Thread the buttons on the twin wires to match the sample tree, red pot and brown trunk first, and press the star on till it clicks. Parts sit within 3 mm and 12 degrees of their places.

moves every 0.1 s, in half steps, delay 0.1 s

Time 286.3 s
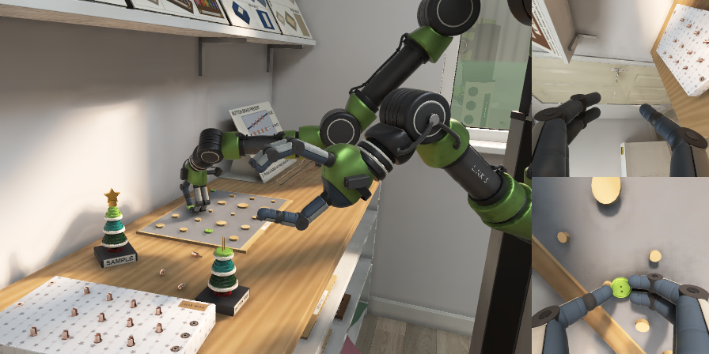C515 R452613566489599512560516421019t500482630i512518631m488518632e553545537 L503543392404513475513599503053t500535645i512465646m488465646e626563424

hold
Rt500505497m500495498
hold
hold
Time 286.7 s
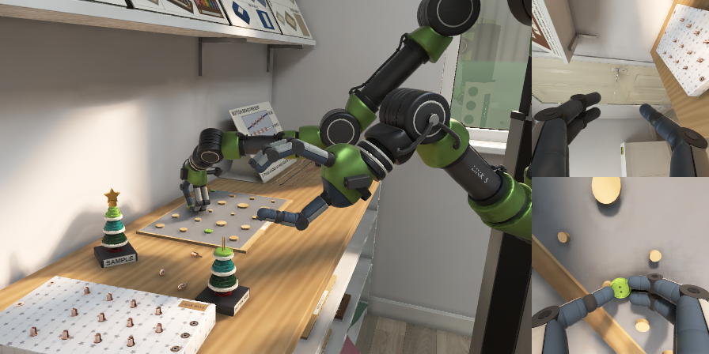C515 R452613566489599512560516421016t500484628i512517630m488518630e553545537 L503543392404513475513599503053t500535645i512465646m488465646e626563424

R502496500498500496500
R502490500494500494500
R502480498487500487500
R503468488481500483500
R511460455483496483500
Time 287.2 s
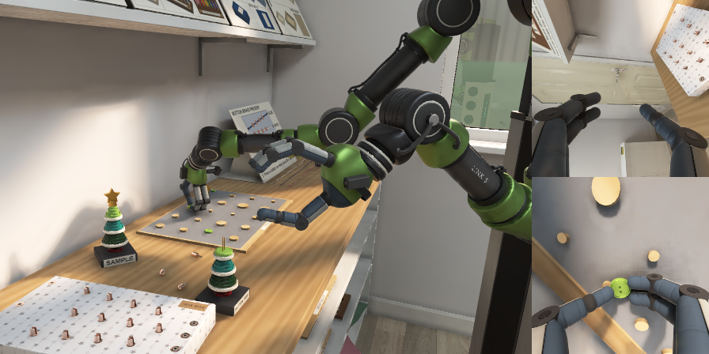C515 R452612566492599509560512421016t500484628i512517630m488517630e552544537 L503543392404513475513599503053t500535645i512465646m488465646e626563424

R522458418487492489500
R531458387493488492500
R536462371496486496500
R536462367498486498500
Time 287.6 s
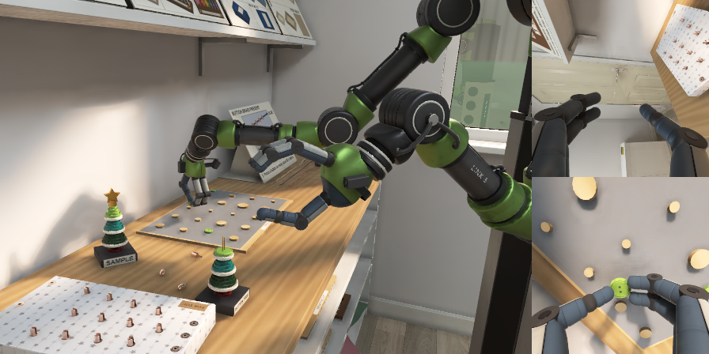C515 R455606555499600501563501422016t500484628i512517630m488517630e552544535 L503543393404513475513599503053t500535645i512465646m488465646e626563425

R536466367500486498500
R536466369500486500500
R536466369500486500500
R538466369500488500500
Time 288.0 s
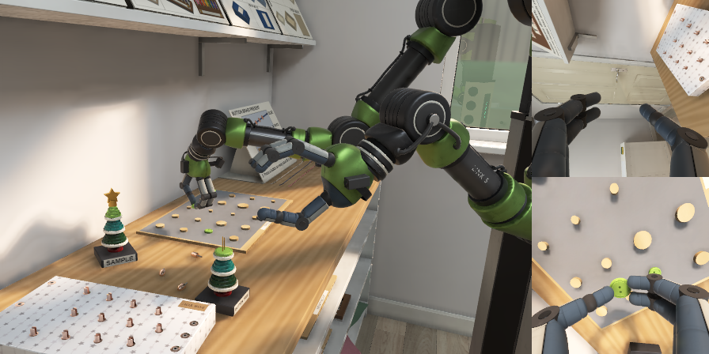C515 R460600534500600501569501428016t500484628i512517630m488517630e559549527 L503543392404513475513599503053t500535645i512465646m488465646e626563424

R538464369498488498500
R538466367498488498500
R536466367498486498500
R536466367500486500500
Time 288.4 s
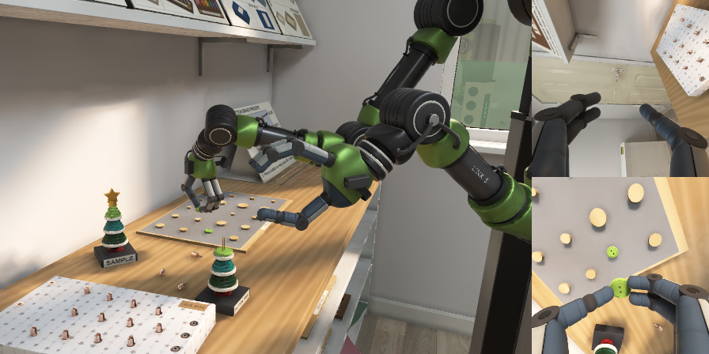C515 R466595513500600500574500433016t500484628i512517630m488517630e563551520 L503543392404513475513599503053t500535645i512465646m488465646e626563424

R536464369500486500500
R536464369500486500500
R536464369498486500500
R536466369498486498500
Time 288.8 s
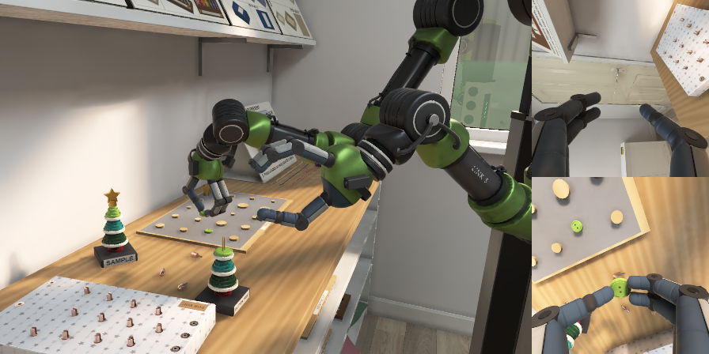C515 R471589491500600501579501439016t500484628i512517630m488517630e564550512 L503543392404513475513599503053t500535645i512465646m488465646e626563424

R536466369500488498500
R536466369500488500500
R536466369500488500500
R538468369498486500500
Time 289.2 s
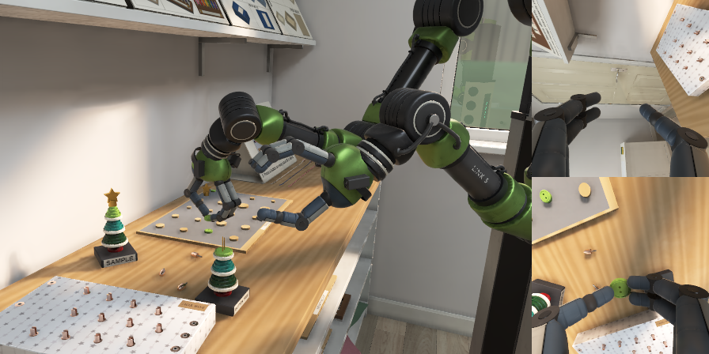C515 R477584470500600501583500445016t500484628i512517630m488517630e564547503 L503543392404513475513599503053t500535645i512465646m488465646e626563424

R538472369498486500500
R535482377498486500500t500505498i500497500
R532490389500488500500
R526498416
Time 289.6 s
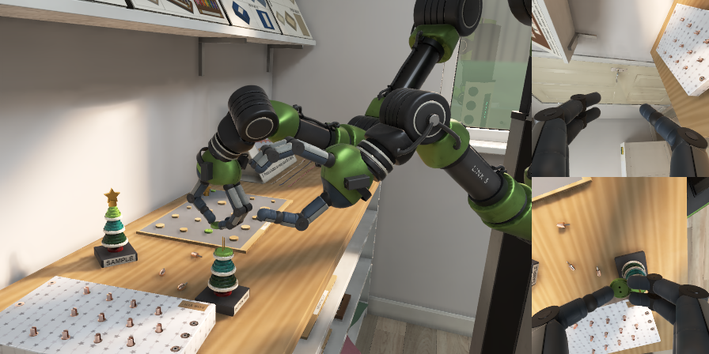C515 R482580448500600500587500451016t500484628i512517630m488517630e564543493 L503543392404513475513599503053t500535645i512465646m488465646e626563424

R518502442498494500500
R512502469
hold
hold
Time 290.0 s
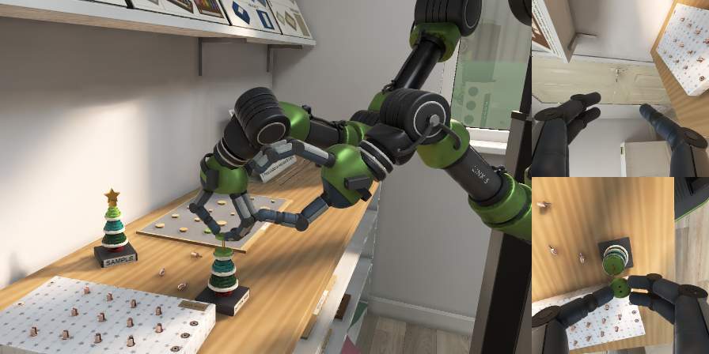C515 R486580437500600501589500455016t500484628i512517631m488517631e564539487 L503543392404513475513599503053t500535645i512465646m488465646e626563424

hold
R502500502500500500500
hold
hold
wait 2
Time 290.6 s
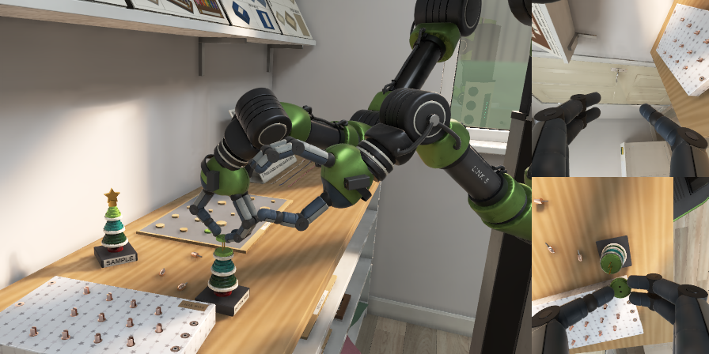C515 R486580436500600500589500455016t500484628i512517631m488517631e564539486 L503543392404513475513599503053t500535645i512465646m488465646e626563424

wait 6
R500498504
hold
hold
R502498504
hold
hold
hold
R502498504
R502498506
R501498512i500496498m500496499
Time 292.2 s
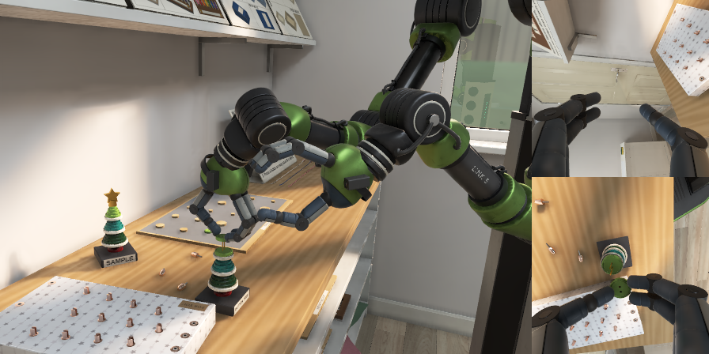C515 R486580436500600500589500455016t500484628i512517631m488517631e564539487 L503543392404513475513599503053t500535645i512465646m488465646e626563424

R501498514
R501496516
R501496516
R501496516502500500500
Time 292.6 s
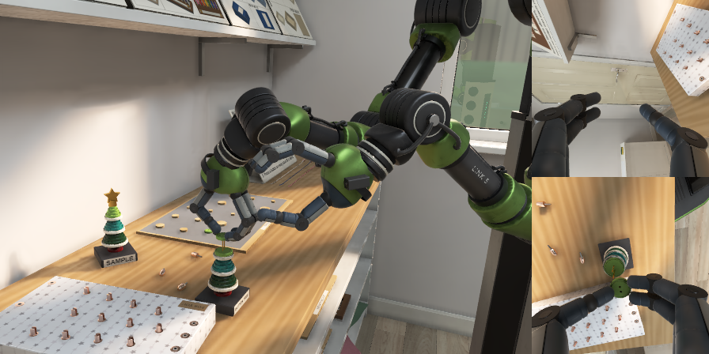C515 R486580438500600500589500455016t500484628i512517631m488517631e564540488 L503543392404513475513599503053t500535645i512465646m488465646e626563424

R501498518
R501498518
R501498518
R503500516
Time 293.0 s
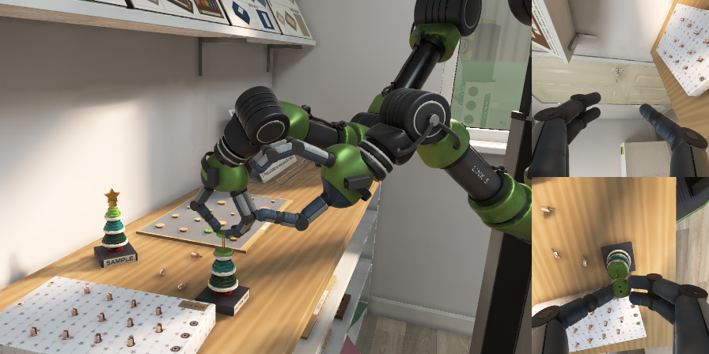C515 R485580441500600501589500455016t500484628i512517631m488517631e564541489 L503543392404513475513599503053t500535645i512465646m488465646e626563424

R503504512
R503508508
R500510506
R500512504
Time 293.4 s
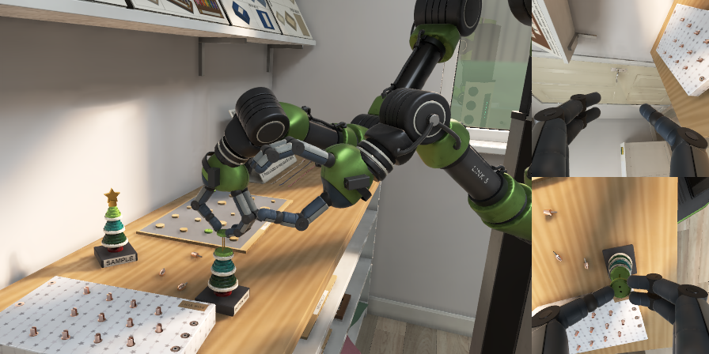C515 R486581442500600501589500455016t500484628i512517631m488517631e565542490 L503543392404513475513599503053t500535645i512465646m488465646e626563424

R502514502
R502516504
R502514504
R502514504
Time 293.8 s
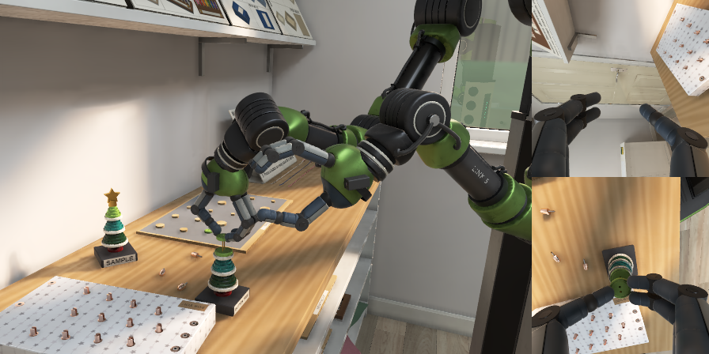C515 R485583442500600501589500455016t500484628i512517631m488517631e565542490 L503543392404513475513599503053t500535645i512465646m488465646e626563424

R502514504
R502514504
R502514504
R502514504
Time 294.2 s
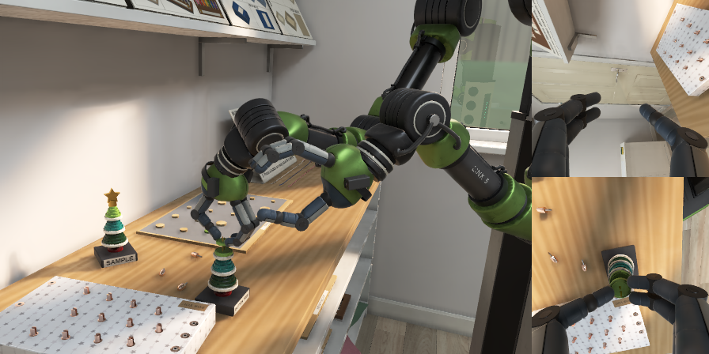C515 R485585442500600501589500455016t500484628i512517631m488517631e565542490 L503543392404513475513599503053t500535645i512465646m488465646e626563424

R504514504
hold
R504506504
Rt500502499i500498499m500498499
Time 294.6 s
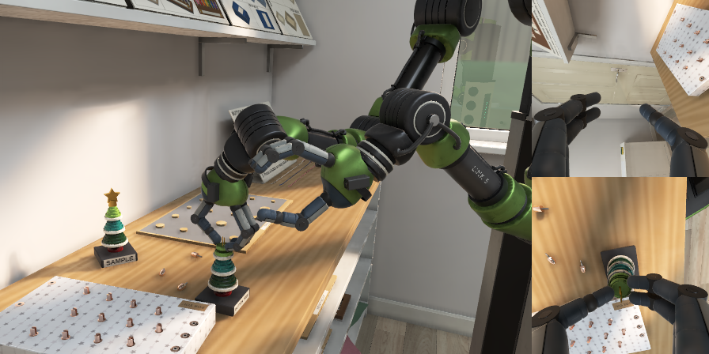C515 R485587443500600501589500455016t500484628i512516631m488518631e566543491 L503543392404513475513599503053t500535645i512465646m488465646e626563424

Rt500501500i500500501m500499500
Rt500498500i500502500m500502500
Rt500497500i500504500m500503500
Rt500495500i500505500m500505500
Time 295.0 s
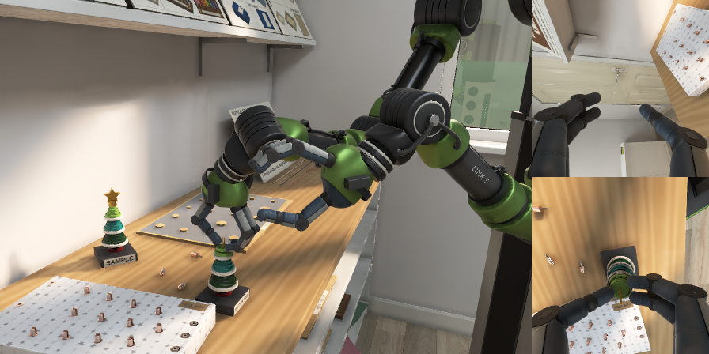C515 R486588443500600501589500455016t500484628i512517631m488518631e566543491 L503543392404513475513599503053t500535645i512465646m488465646e626563424

Rt500493501i500506500m500505500
hold
hold
Rm500501499
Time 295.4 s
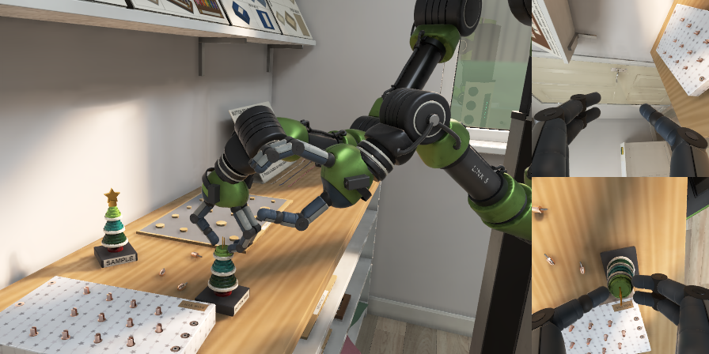C515 R486588443500600501589500455029t500477629i512523631m488523631e566543491 L503543392404513475513599503053t500535645i512465646m488465646e626563424

hold
Rt500499500
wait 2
R502488502
R502472502
R500446504498500500500
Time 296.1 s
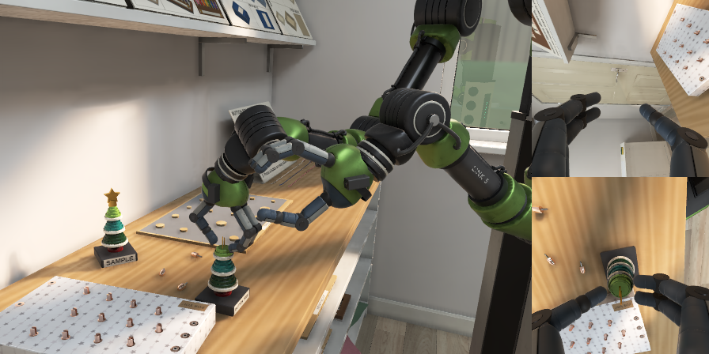C515 R486587443500600501589500455032t500475629i512524631m488524630e566543491 L503543392404513475513599503053t500535645i512465646m488465646e626563424

R499428510498502500500
R493436543498504500500
R486460579498508500500i500499499
R480496610500510500500t500501500m500499500
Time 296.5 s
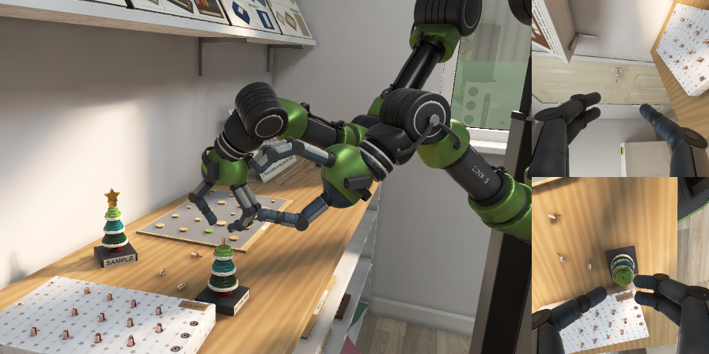C515 R485578446500600500589500454032t500475629i512524631m488524630e565542491 L503543392404513475513599503053t500535645i512465646m488465646e626563424

R478524624500512500500t500500501m500499500
R478542628500512500500t500502499i500498499m500498499
R478552628500512500500t500502500i500499500m500498500
R478556626500512500500t500503499i500499500
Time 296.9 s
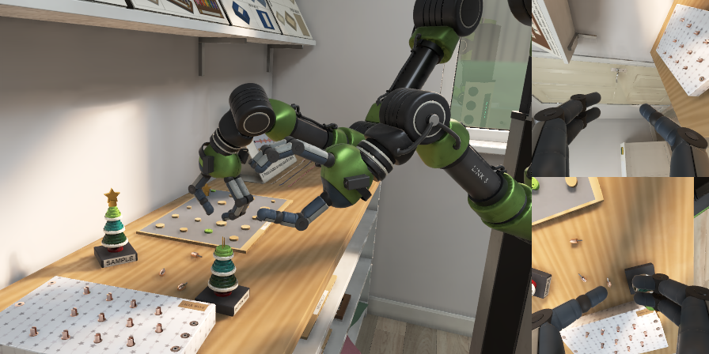C515 R481581465500600500586500448030t500476629i512522630m488523630e566547500 L503543392404513475513599503053t500535645i512465646m488465646e626563424

R478556626500512500500t500501501i500499501
R478556626500512500500t500502500i500498500m500499500
R478556626500512500500t500499500i500500501m500500501
R478556626502512502500t500501500i500499500m500499500
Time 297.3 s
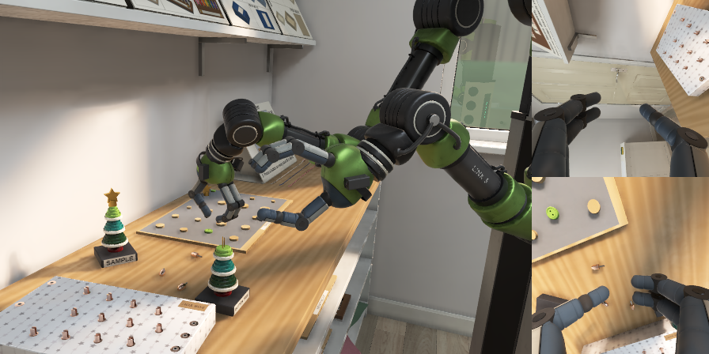C515 R476592488501600499581499442026t500478629i512521630m488521630e568552512 L503543392404513475513599503053t500535645i512465646m488465646e626563424

R478556626502512502500m500499500
R478556626502512502500t500503499i500498499m500498499
R478556624500512500500t500500501i500499500m500499500
R479552616500512500500t500502499i500498499m500498499
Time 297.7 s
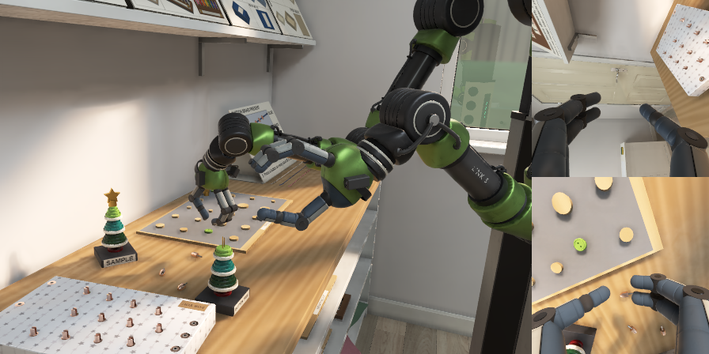C515 R473600505500600500578500437024t500479629i512520630m488520630e569554517 L503543392404513475513599503053t500535645i512465646m488465646e626563424

R482546602500510500500t500500501i500500501m500499500
R486534579500508502500
R492524555
R496512532
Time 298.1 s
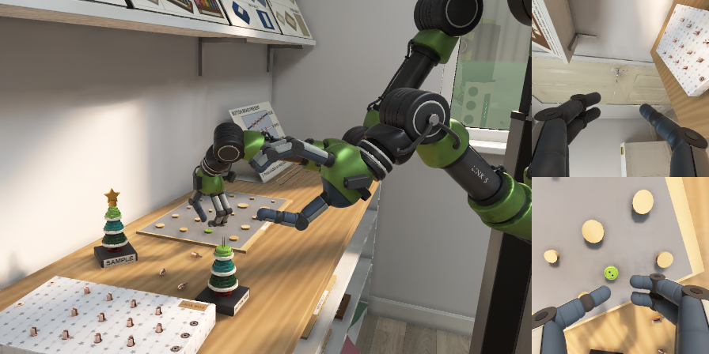C515 R469607521501600499574499433023t500480630i512520631m488519630e568554523 L503543392404513475513599503053t500535645i512465646m488465646e626563424

hold
hold
hold
hold
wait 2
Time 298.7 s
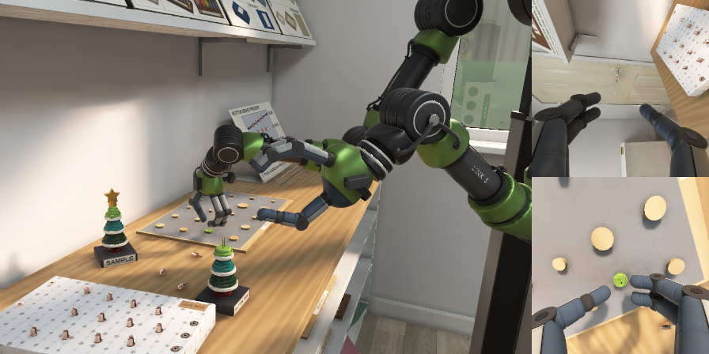C515 R469608524500600500574500433023t500480630i512520631m488519630e568554525 L503543392404513475513599503053t500535645i512465646m488465646e626563424

hold
hold
R502500498
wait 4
R500502500500502500500
R500510500
R500518502
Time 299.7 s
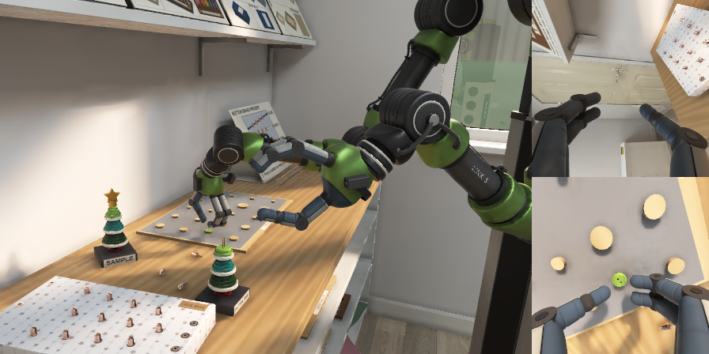C515 R469609524500600500574500433023t500480630i512520631m488519630e568554524 L503543392404513475513599503053t500535645i512465646m488465646e626563424

R500526502
R500526502
R500522502502500500500
hold
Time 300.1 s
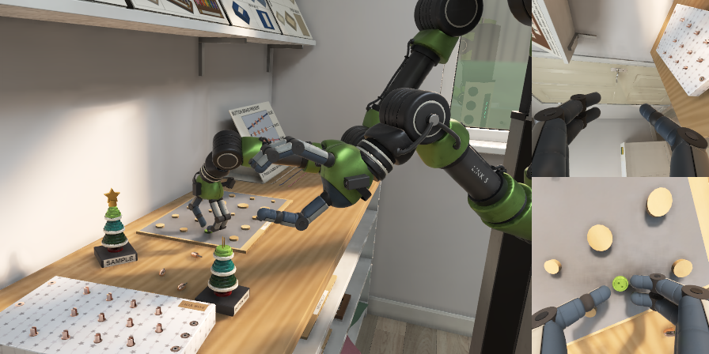C515 R469612524500600500573500432023t500480630i512520631m488519630e567554524 L503543392404513475513599503053t500535645i512465646m488465646e626563424

hold
hold
hold
Rt500506500i500494500m500496501
hold
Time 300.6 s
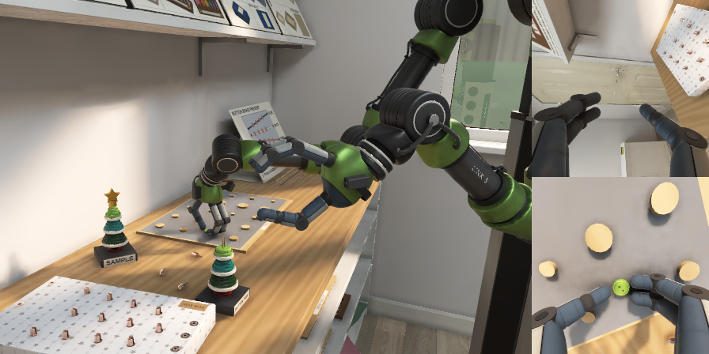C515 R469614524500600501573500432023t500480630i512520631m488519630e567553524 L503543392404513475513599503053t500535645i512465646m488465646e626563424

Rm500495500
Rt500506500i500494500m500495500
Rt500500499i500499499m500495499
R502500500t500502499i500498499m500499500
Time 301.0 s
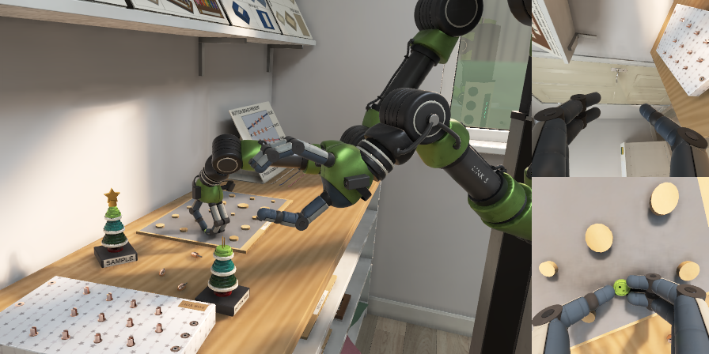C515 R469614524500600501573500432013t500485630i512516632m488515631e567553524 L503543392404513475513599503053t500535645i512465646m488465646e626563424

Rt500504497i500497497m500498498
Rt500506497i500496498m500497498
hold
Rt500504498
